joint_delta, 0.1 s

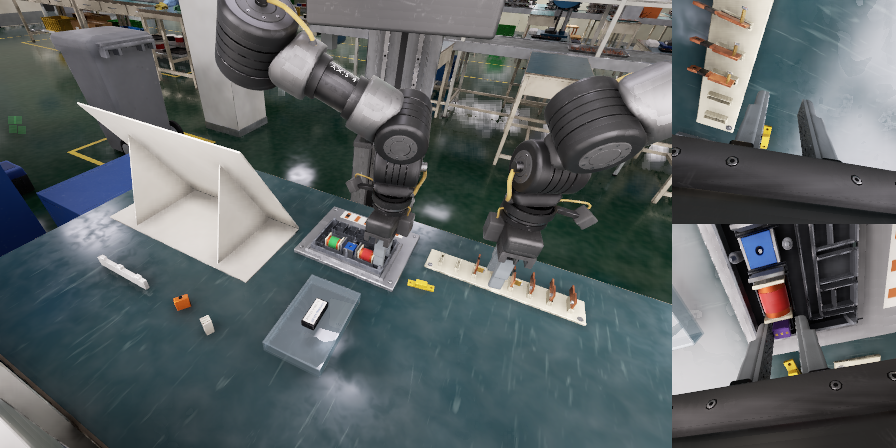R joints 65 -13 -116 80 -66 -21 105, 346 60 40, 0 0 -100, -98 20 0, 24. L joints 75 37 -119 113 -58 -25 70, 380 261 88, 0 0 -100, 100 -3 0, 31. Torso joints 921. Base. Camera 837 92 502, -75 -20 -62, -29 96 3

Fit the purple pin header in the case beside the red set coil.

R500500500497501499499506 L500500500499500501499500 B500500500
